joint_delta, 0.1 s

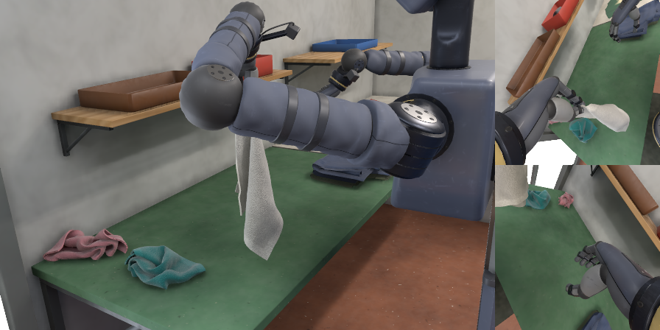R joints 105 80 -95 127 86 -61 20, 450 -270 283, 0 0 -100, 87 50 0, 52, tips 15 13 125, 21 81 126, 4 80 125, -12 81 122, -27 83 110. L joints 114 47 -82 113 100 -73 27, 463 93 424, 0 0 -100, -71 70 0, 0, tips 14 -42 124, 22 -52 126, 8 -52 127, -13 -47 122, -28 -49 109. Torso joints 726. Base. Camera -128 993 647, 53 -79 -32, -84 -54 -5

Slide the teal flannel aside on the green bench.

R500501500500500500500501t500500500m500500500r500500500l500500500 L524445489508458488626500t508457472i496529486m497514492r500500500l500499500 B500500500
